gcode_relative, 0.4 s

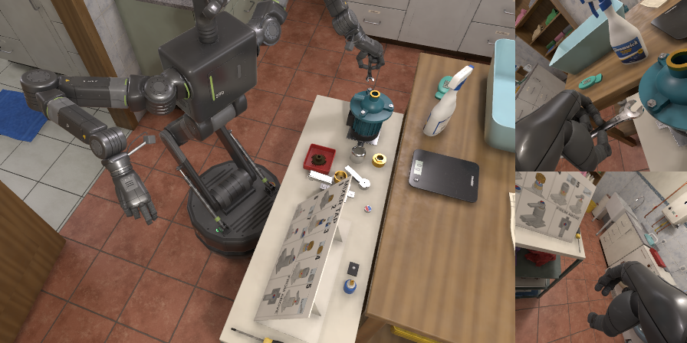R 263 -470 1046, 10 -11 -99, 98 -16 12, 35, tips 15 22 125, 24 72 126, 6 72 125, -10 40 66, -21 39 60. L 308 510 982, 7 5 -100, -79 -60 -9, 2, tips 18 -34 106, 19 -58 109, 7 -43 69, -10 -41 62, -21 -40 56. Base. Camera 876 -569 1976, -44 37 -82, 69 72 -4

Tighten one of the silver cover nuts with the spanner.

T1 G91 G1 X-0.4 Y-0.2 Z0.0 A0.0 B0.0 C0.0 S35.6
T2 G91 G1 X-0.2 Y-0.7 Z-5.4 A0.0 B0.0 C0.0 S0.0
T2 M100 (index) 0.4 1.4 -0.6
T2 M100 (ring) 0.2 0.2 -1.0
